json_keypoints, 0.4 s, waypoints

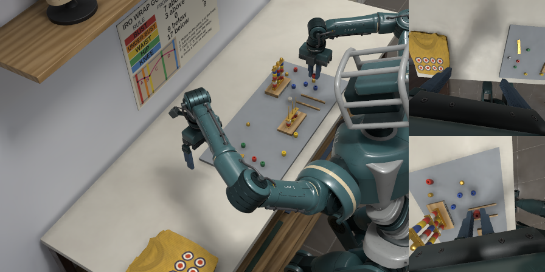R 448 -300 918, 1 0 -100, -99 -15 -1, 16. L 390 342 1087, 0 0 -100, 0 -100 0, 110. Base. Camera -439 1055 2289, 52 -46 -72, -73 -68 -10
{"right": {"points": [446.8, -299.6, 1038.3, 465.4, -297.3, 918.4, 429.7, -302.9, 918.2]}, "left": {"points": [390.0, 342.2, 1206.8, 390.2, 277.2, 1086.8, 390.0, 407.2, 1086.8]}, "base": [0.0, 0.0, 0.000]}

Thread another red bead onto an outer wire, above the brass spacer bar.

{"right": {"points": [420.9, -151.0, 1085.6, 431.6, -149.5, 965.7, 411.4, -152.7, 965.6]}, "left": {"points": [389.9, 342.2, 1206.9, 390.1, 277.2, 1086.9, 389.9, 407.2, 1086.9]}, "base": [0.0, -0.1, 0.000]}
